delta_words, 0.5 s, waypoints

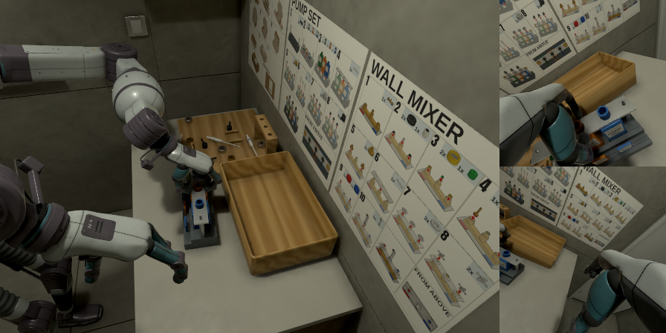R -183 501 264, 1 100 0, 99 -1 12, 119, tips 21 -14 152, 30 130 154, 6 130 154. L -138 707 634, -1 100 -5, -98 -2 -20, 19, tips 24 -30 134, 26 -83 136, 9 -56 79. Camera 1711, 2 69 72, 100 -2 0

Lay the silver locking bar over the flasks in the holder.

R right 0t500500500i500500500m500500500 L down 4 open 1t500501500i500499500m500500501
